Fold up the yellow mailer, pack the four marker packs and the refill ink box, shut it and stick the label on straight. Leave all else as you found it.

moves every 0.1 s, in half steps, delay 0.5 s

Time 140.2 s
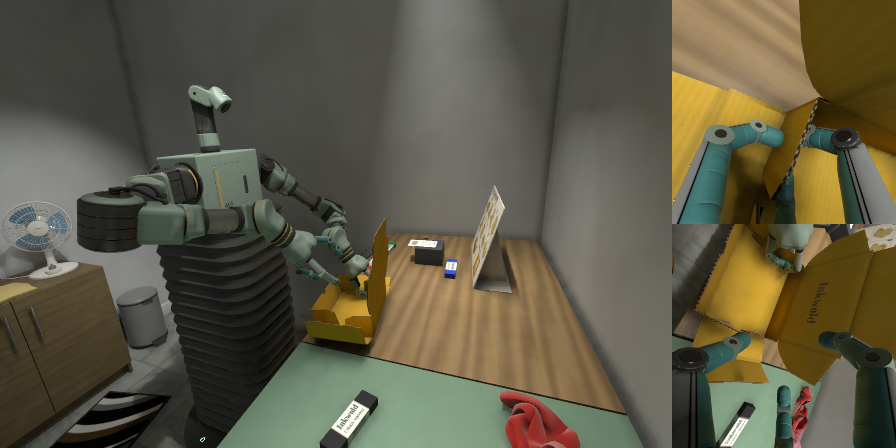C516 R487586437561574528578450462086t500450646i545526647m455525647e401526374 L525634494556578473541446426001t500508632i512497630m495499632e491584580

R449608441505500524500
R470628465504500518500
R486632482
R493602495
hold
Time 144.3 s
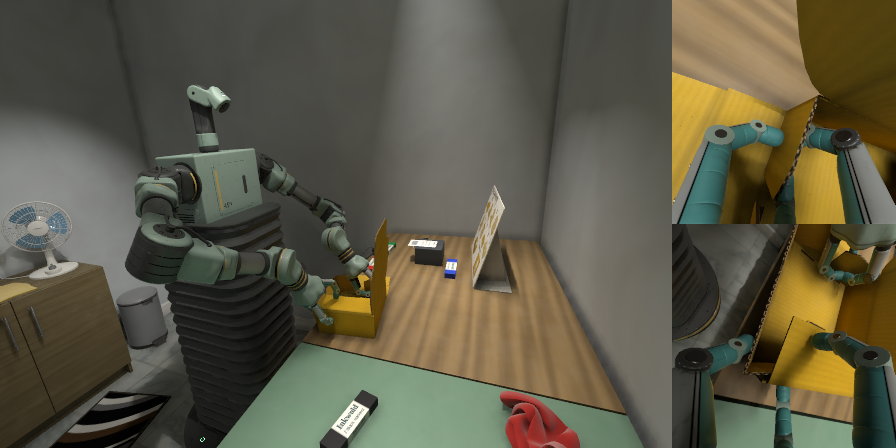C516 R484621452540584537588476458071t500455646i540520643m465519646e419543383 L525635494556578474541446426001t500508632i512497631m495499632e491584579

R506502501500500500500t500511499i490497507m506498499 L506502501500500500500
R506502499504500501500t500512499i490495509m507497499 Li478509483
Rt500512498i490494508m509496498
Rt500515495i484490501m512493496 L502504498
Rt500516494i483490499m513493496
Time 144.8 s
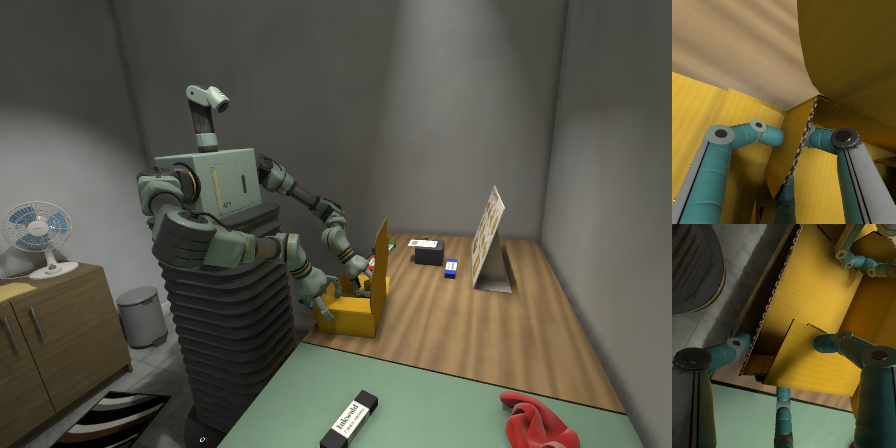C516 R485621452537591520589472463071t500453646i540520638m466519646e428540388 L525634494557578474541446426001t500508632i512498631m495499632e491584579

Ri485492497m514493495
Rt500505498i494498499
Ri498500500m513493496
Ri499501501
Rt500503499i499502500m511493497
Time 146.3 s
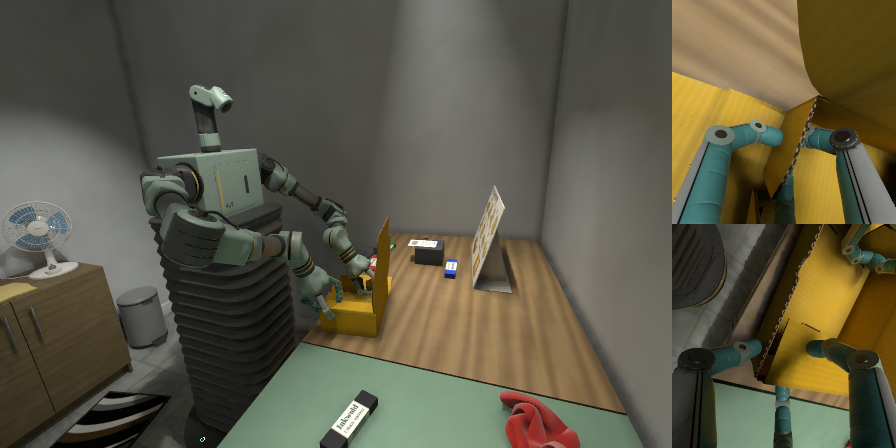C516 R486621452536591518589472463056t500463644i530520645m469516644e429540388 L527634494557578474541445427000t500507632i511497631m495499632e491583580

hold
R498502500502500500500
R500506502
R502510502504498501500i499499500m503500500
R502514502505498503500
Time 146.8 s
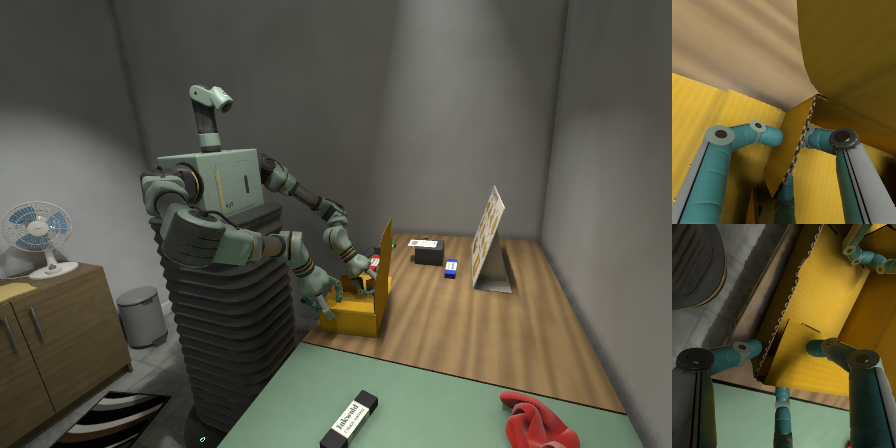C516 R486621453536591518589472463056t500464643i530519645m468517644e429540388 L527634494557578474541446427000t500507632i511497632m495498632e491583580

R502516502507498503500
R505518503507500503500
R505518503507500503500
R505516503507500503500i500501500
R505516503503498504500
R503518504493498506500i499501500m505498499
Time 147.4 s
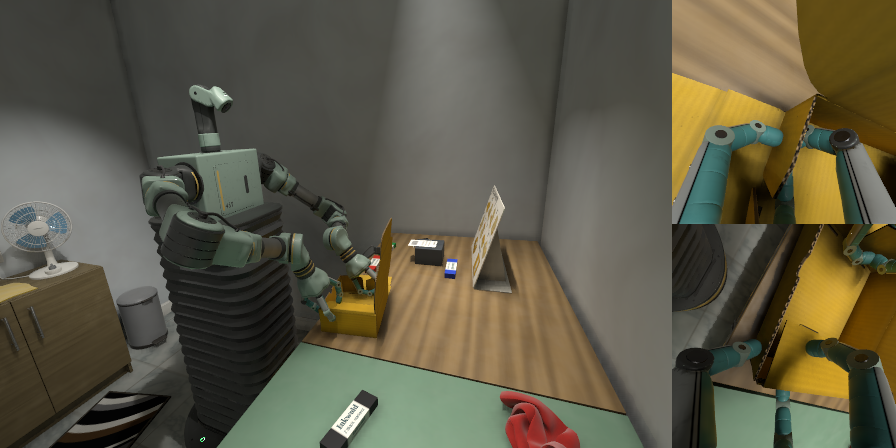C516 R486623453536591521589474463056t500464643i530519645m467517645e428541388 L527634494557578474541446427000t500507632i511497632m495498632e491583580

R501518504485498507500t500501500
R499518504479500508500t500502500i497500499m506497499
R498518502477500509500t500503500i496498499m507497499
R498518500475500509500i495497499m508496499
R498516498475500509500t500504499m509496498
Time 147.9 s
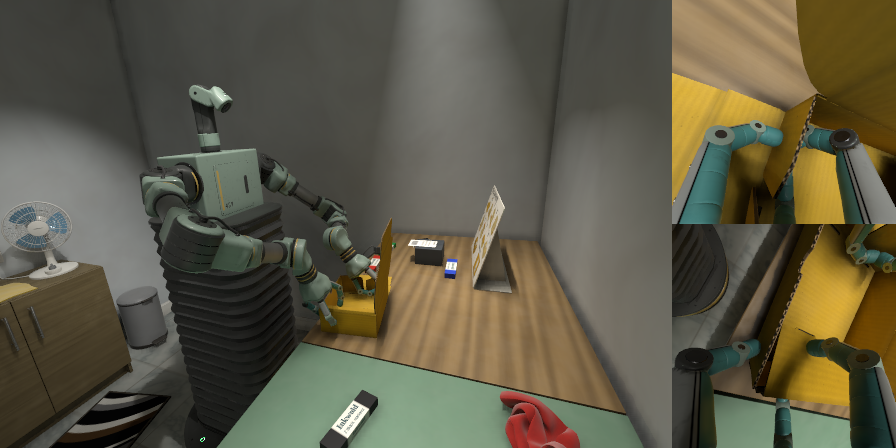C516 R487625453534591523589476462058t500463643i531519645m466517645e428542388 L527634494557578474541446427000t500507632i511497632m495498632e491583580

R496516499479500508500t500506498i495496498m510495497
R495516497481500506500i495496498m510495497
R495516495485500505500t500507497i494496497m510494496
R495516495485498505500t500507496i494496496m511493495
R494514493485498505500t500507496i494496496
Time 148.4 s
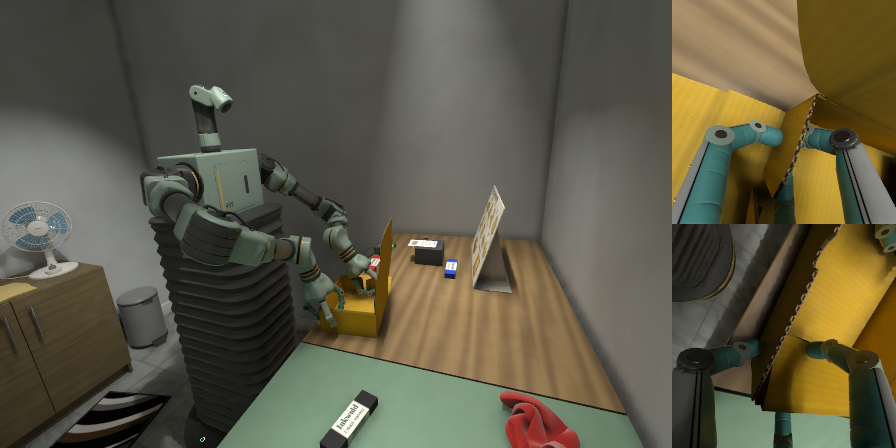C516 R487629452529595508591476466054t500464643i527519644m468516644e436541394 L527634494557578474541446427000t500507632i511497632m495498632e491583580

R496512491487498505500t500507497i495497497m510493495
R494512489487500505500t500506497m510493495
R493512487489500504500t500507497i496497498m510493495
R494510489488500502500i496497497m509494495
R496512489t500507496i492495491m511493490
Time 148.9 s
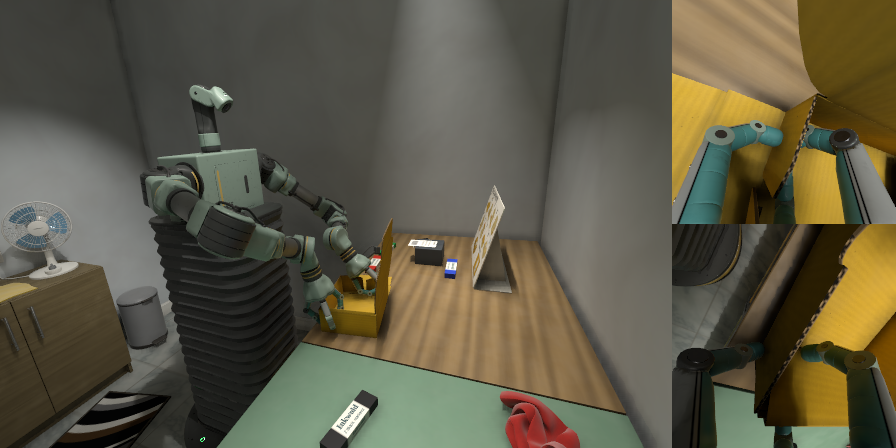C516 R486632452525597499592475469044t500468640i523516641m472515641e441541398 L527634494557578474541445427000t500507632i511497632m495498632e491583580

R496514491t500509492i490494487m513493485 Lm519510480
Rt500515488i486492485m517491483
Rt500513491i489495490m516492486
Rt500510494i492497495m516493489
Rt500506497i497499499m510496494
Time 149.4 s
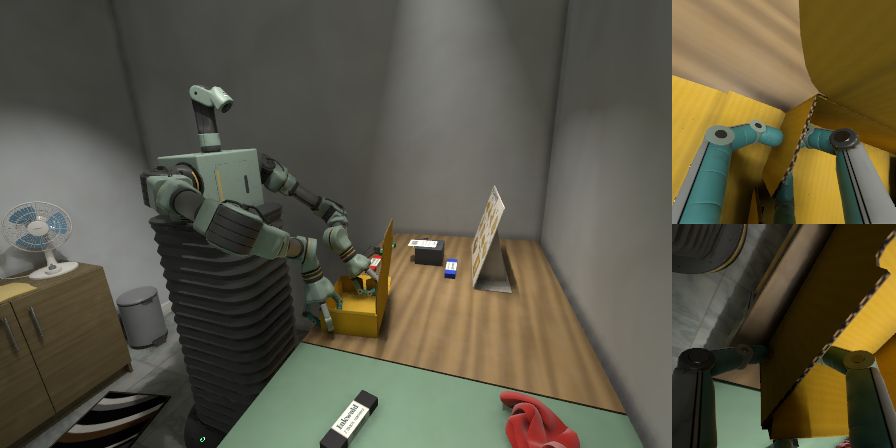C516 R485634450523597491592475471036t500473637i520514638m476511638e444541401 L527634494557578474541445427000t500507632i511497632m495498632e491583580

Rt500502499i500502501m507498496
Rt500501500i503503503m504499498
Ri503504503m506498497
Rt500505498i495499499m512495493
Rt500510494i485493491m519492487
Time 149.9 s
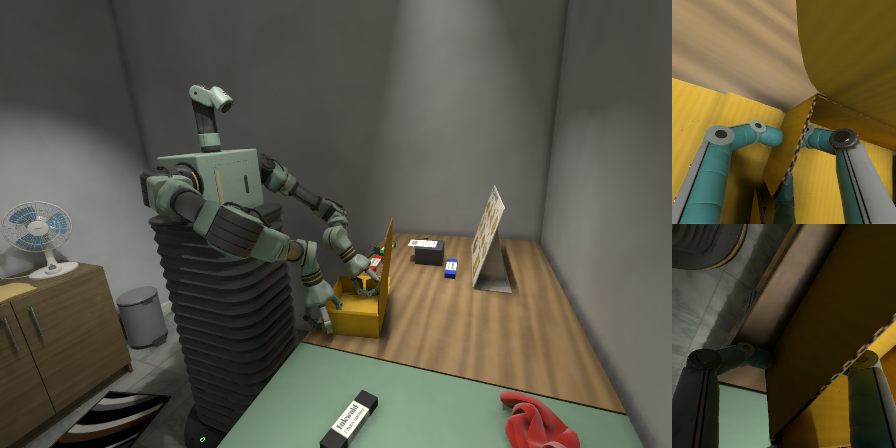C516 R485636449523597490593475471027t500478631i516510629m478509631e444542402 L527634494557578474541446427000t500507632i511497632m495498632e491583580

Rt500512492i482491488m521490484
Rt500516492i482491489m524489483
Ri486494493m524488483
R500496502500500500500i489496494
Rt500510493
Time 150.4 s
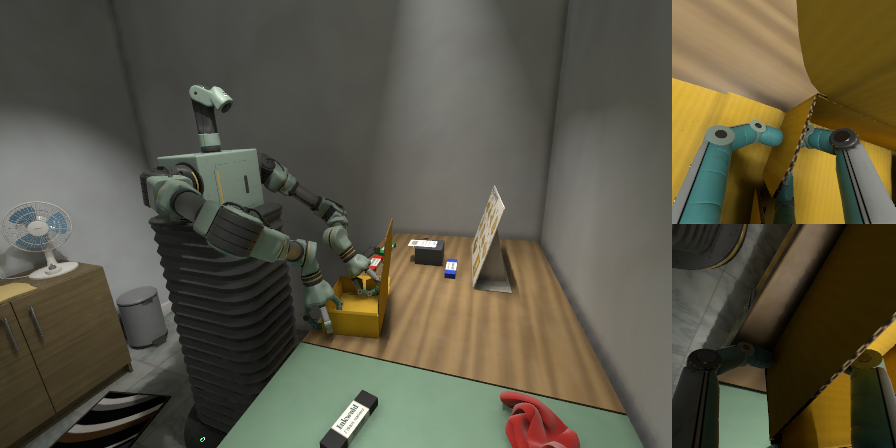C516 R485636449523597490593475471030t500478631i519513632m478509631e444542402 L527634494557578474541446427000t500507632i511497632m495498632e491583580

Ri490497494m523491483
hold
hold
Lt500491493i485507490m513506489
Lt500498499i497501499m503501499
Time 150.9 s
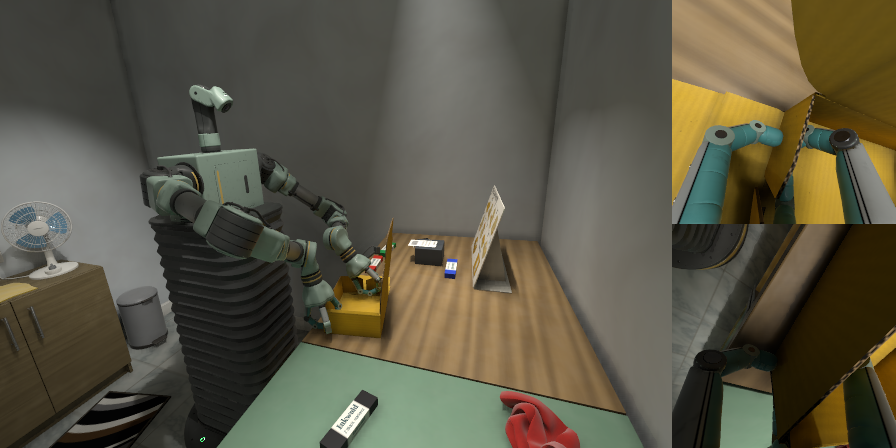C516 R484636449522597489593476471018t500483630i512508629m480507631e444542402 L527634494557578474541446427000t500507632i511496632m495499632e491583580

Ri490498495m524491482 Lt500501500i501500500m499500500
Lt500502500i502499500m498499500
Rt500507495 Lt500503499i502498499m497498499
Rt500505497i487496491m518495486 Lt500506499i503497499m494495499
Li504495499m494495499
Rt500504498 Lt500504500i503496500m495495500
Ri486496490 Li501498500m495495501
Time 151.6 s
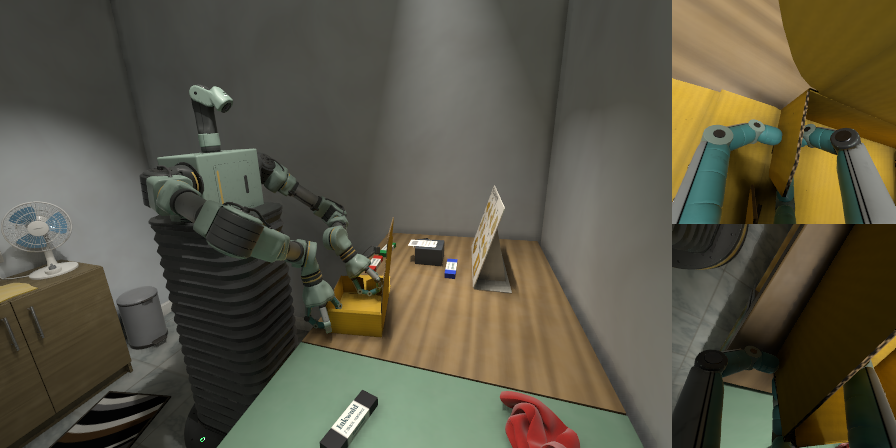C516 R485636449523597490593475472013t500487627i513509631m485503629e444542402 L527634494557578474541446427005t500509633i514495633m493498633e491583579

Rm517496487 Li498500500m496495502
Li497501501m496495503
hold
Ri486496489 Li498501500m496495503
R496498501t500504499i485496489 Lm496495503
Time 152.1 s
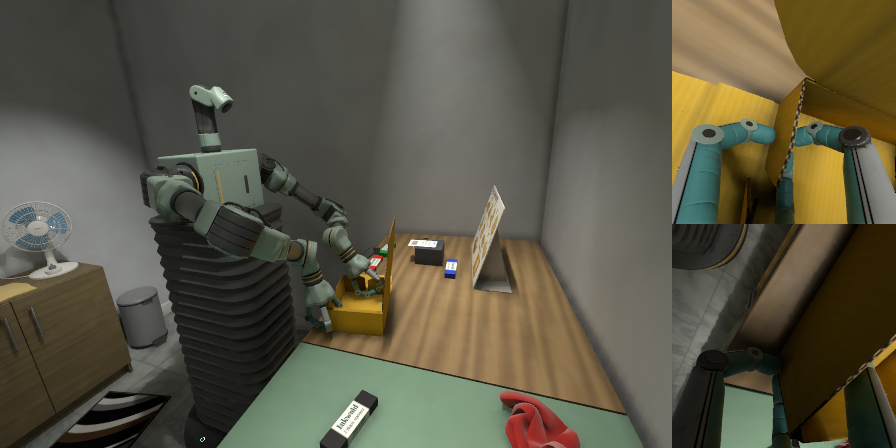C516 R485636449523597490593475472012t500487627i513509631m486504628e444542402 L527634494557578474541446427017t500516633i518491632m488494631e491583579

R492498502
R490498502t500503499 Lm495495504
R488498502i485495488 L493492504
R488496502m518496487 L482474510
R490496502m518497487 L470454514
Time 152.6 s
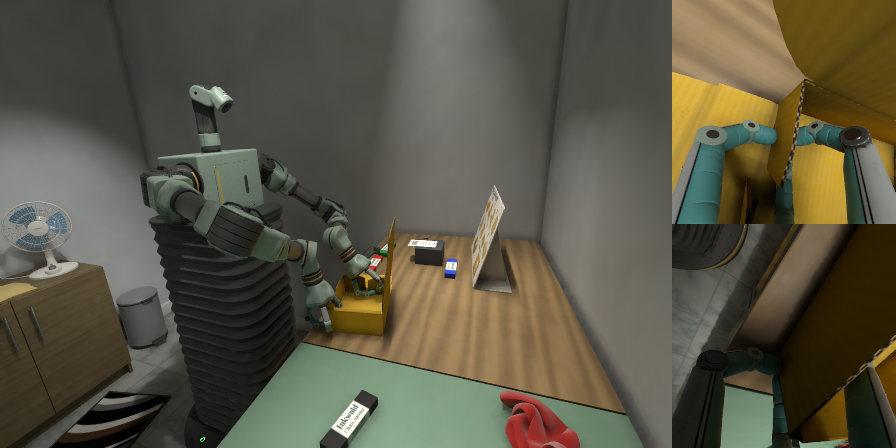C516 R485636449523597490593475472012t500488627i513509631m486504628e444542402 L527634494557578474541446427016t500516633i515492633m487493631e491583579

L463436518500500500500i499500500m499498500
Ri484495487 L462426516499496504500t500499500m503503498
L474416512495486513500t500497498i496502498m507505495
L486410501490476522500t500499500i499500500m502503498
Rm517498488 L491406486488468529500t500498499i497502498m503503497
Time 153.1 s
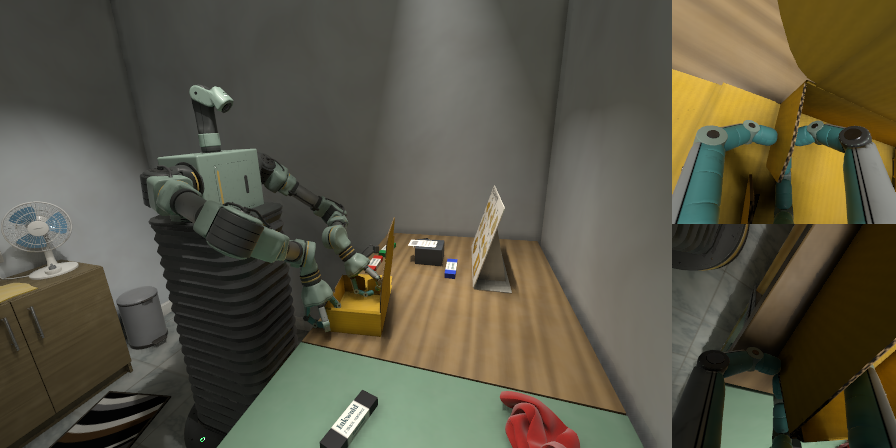C516 R484636449522597490593475471012t500488628i513509631m487504628e444542402 L525632495556578474541446426019t500516633i515492633m483489635e492583580

Ri484495486 L487416468488464533500t500501501i501500501m500500501
L480438445488462533500m500500501
Rt500502499 L474460426490462533500
L470480414490462533500
Ri483495486m516499489 L469488410492460532500
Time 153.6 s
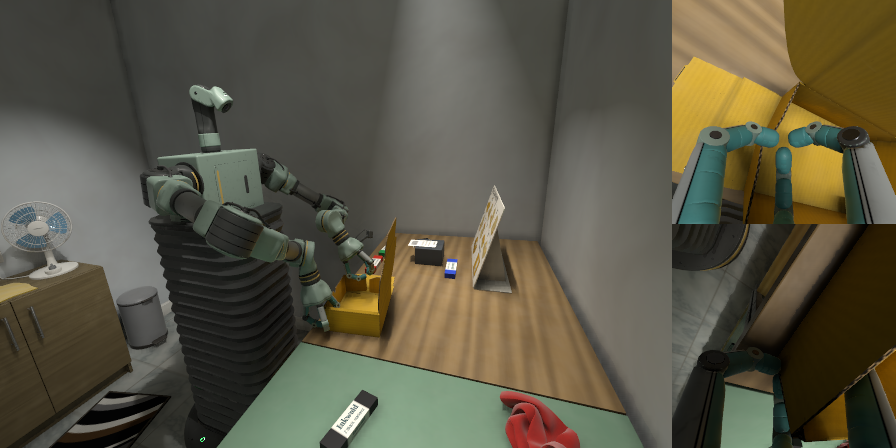C516 R483636449523597490593475471011t500488628i513509631m488504628e443542401 L520616496551582475553447434013t500514632i512493632m487493632e495579580

L467494409494460530500e504486389
Ri483494485 L467494409494460530500e497486388
Rm515499490 L467494409496458529500e494484391
L467494409496458529500
L467496409498458529500
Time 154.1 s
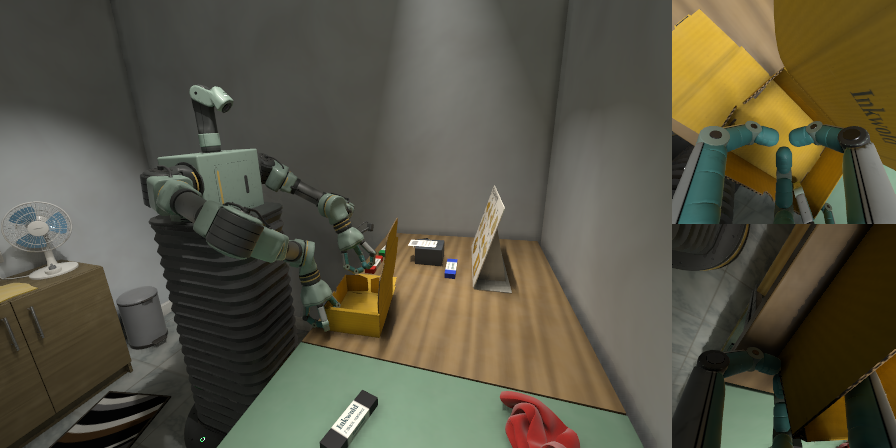C516 R483636449522597490593475471011t500488628i513509630m488504628e443542401 L516608483538591481578458454014t500515632i513493632m487492632e500574562

L467496409500458529500
Rt500502500m515500491 L467496409500456529500
Ri483494484 L467496409501456526500
L467496409503456526500
L470504416505456525500e457476399
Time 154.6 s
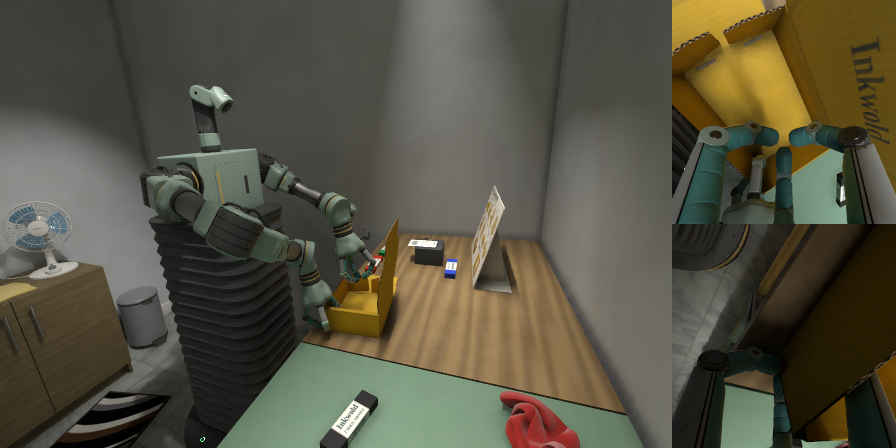C516 R483636449522597490593475471010t500488628i512509630m489504628e443542401 L510608465523596487595474480014t500515633i513493632m487492632e500570541

L475522430505456525500
Rt500501499i482493483 L482538451504462522500
Rm515501491 L488546474503474514500
R498498502 L494538491
Rm515501492 L498522500
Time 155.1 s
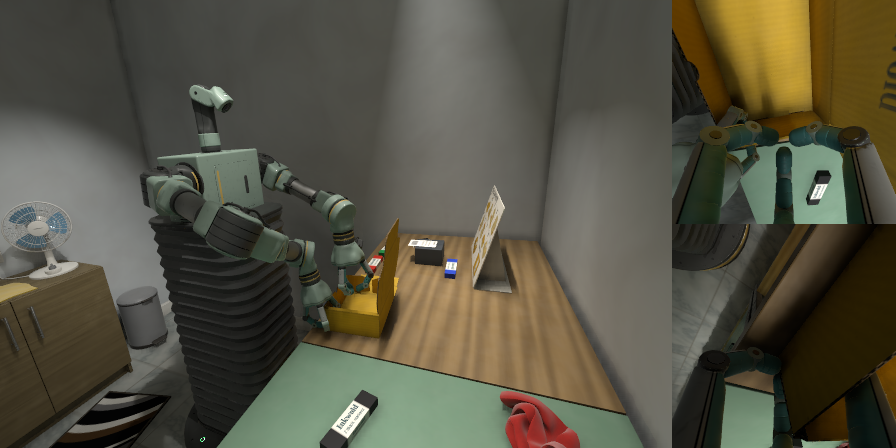C516 R483636449522597490593475471010t500488628i512509630m489504628e443542401 L504608449510599492599491506014t500515633i513493632m487492632e497565524

hold
Ri482493483
Rt500501500
Ri482493482m515502493
hold
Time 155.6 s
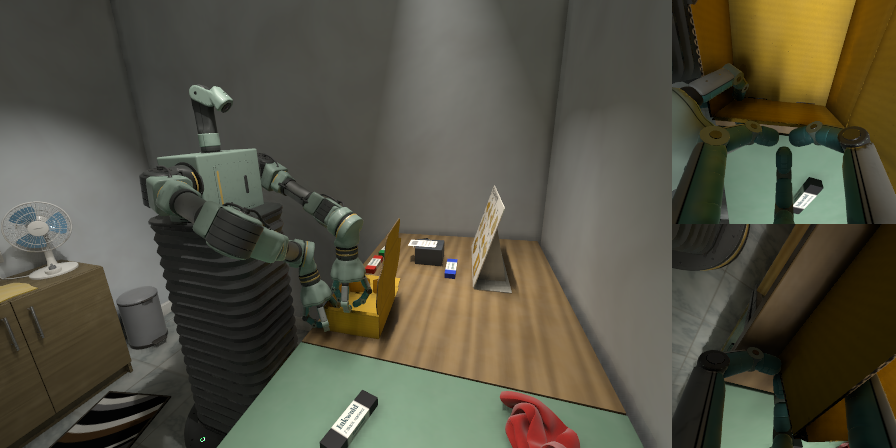C516 R483636449523597490593475471010t500488628i512509630m489504627e443542401 L501616441499600496597502526014t500515633i513493632m487492632e489565512

hold
hold
R498496502i481493481 L497496505
R496494503m515503493 L495494505
Ri481492481m515503494
